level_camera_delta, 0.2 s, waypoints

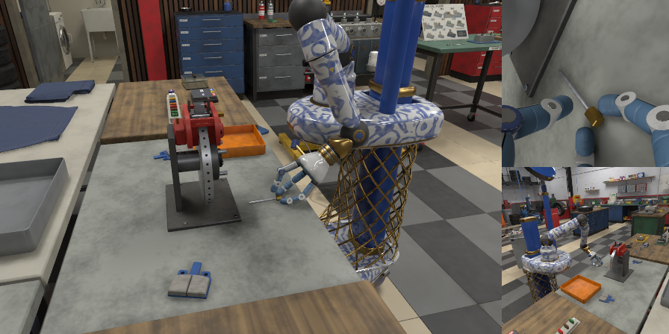R 75 517 849, -77 61 -19, 60 79 11, 28, tips 0 -21 146, 19 10 146, -19 11 147. Base. Camera 1318, 0 46 89, 100 1 0

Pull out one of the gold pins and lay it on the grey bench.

R501487501500500501501t500501500i502501500m502499500 B500500500
